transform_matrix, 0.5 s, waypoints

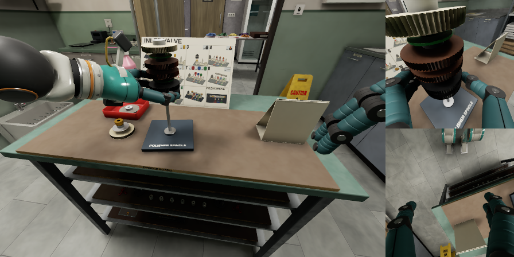R 370 -107 196, 0 0 -100, 0 100 0, 126, tips 0 -75 146, 12 74 147, -12 74 147. L 452 254 165, 89 -27 -38, -34 -93 -13, 69, tips 0 28 146, 12 -59 147, -12 -55 147. Base. Camera 184 41 304, 70 38 -60, 47 -88 0
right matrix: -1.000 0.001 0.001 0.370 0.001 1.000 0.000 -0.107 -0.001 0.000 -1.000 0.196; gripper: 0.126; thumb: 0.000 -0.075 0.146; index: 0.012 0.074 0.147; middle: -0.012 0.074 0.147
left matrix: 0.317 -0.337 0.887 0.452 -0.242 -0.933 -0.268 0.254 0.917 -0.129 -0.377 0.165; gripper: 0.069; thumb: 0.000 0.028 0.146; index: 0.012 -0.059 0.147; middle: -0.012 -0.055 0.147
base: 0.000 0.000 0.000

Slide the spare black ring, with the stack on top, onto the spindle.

right matrix: -1.000 0.001 0.002 0.370 0.001 1.000 0.001 -0.107 -0.002 0.001 -1.000 0.196
left matrix: 0.318 -0.337 0.886 0.452 -0.241 -0.933 -0.268 0.254 0.917 -0.129 -0.378 0.130; gripper: 0.054; thumb: 0.000 0.017 0.143; index: 0.012 -0.058 0.146; middle: -0.012 -0.037 0.147
base: -0.001 0.000 0.000
